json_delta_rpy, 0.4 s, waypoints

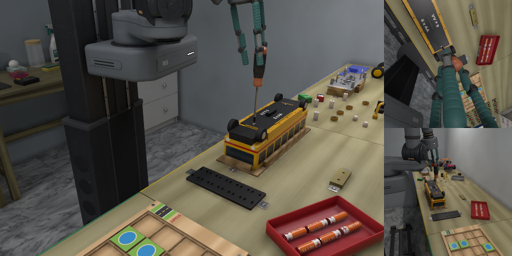R 364 78 286, 19 4 -98, 97 16 19, 37. Base. Camera 609 -688 461, -44 79 -42, 87 49 0

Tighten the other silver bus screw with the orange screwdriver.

{"arm": {"position": {"x": 0.1, "y": 2.0, "z": -3.2}, "rotation": {"roll": 0.0, "pitch": 0.0, "yaw": -0.1}, "grip": 0.00}}
